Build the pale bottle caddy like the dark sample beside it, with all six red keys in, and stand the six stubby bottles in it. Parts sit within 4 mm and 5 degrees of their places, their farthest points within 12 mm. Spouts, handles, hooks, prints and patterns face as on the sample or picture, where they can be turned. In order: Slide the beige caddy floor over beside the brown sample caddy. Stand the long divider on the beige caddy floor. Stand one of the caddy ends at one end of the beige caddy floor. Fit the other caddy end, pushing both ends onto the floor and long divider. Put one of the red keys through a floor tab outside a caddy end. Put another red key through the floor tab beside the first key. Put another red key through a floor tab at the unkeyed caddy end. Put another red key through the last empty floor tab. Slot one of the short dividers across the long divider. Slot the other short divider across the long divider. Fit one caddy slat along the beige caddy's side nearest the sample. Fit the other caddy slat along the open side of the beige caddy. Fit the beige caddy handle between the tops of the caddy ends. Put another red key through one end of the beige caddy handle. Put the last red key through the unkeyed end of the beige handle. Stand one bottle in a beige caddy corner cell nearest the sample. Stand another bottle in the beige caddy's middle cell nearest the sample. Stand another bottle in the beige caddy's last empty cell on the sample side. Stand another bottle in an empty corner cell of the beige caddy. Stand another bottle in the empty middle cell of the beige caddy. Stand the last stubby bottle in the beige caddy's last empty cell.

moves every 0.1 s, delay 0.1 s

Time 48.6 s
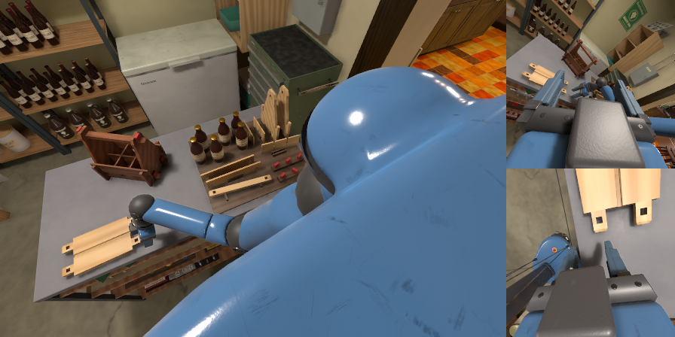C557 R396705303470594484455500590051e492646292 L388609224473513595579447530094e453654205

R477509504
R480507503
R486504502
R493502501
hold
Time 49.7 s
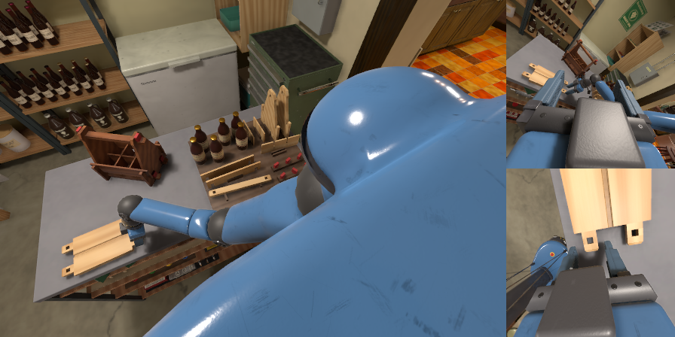C557 R386709305469594484455500590051e480640294 L388609224473513595579447530094e453654204

R495519497
R495516497
R497509498
hold
hold
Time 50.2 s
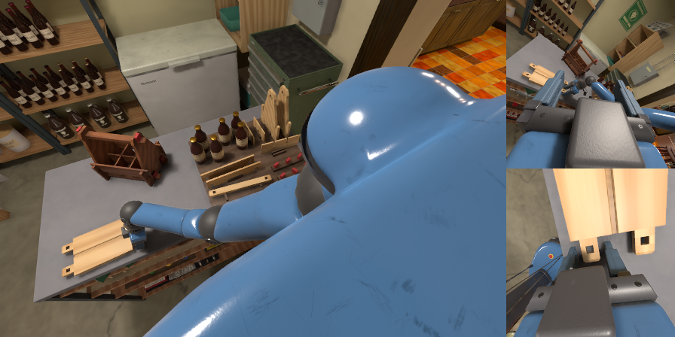C557 R384718303470594484455501590051e475636295 L388609224473513595579447530094e453654204

R501499500500500500460
R500500500500500500460
R500500500500500500460
hold
R500500500500500500460
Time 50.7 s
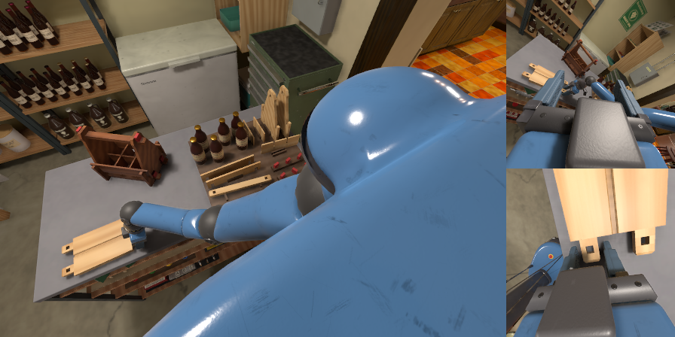C557 R384717303469594484455500590040e475636295 L388609224473513595579447530094e453654204

R500500500500500500467
hold
hold
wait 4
R508500509500499500500
R516500518
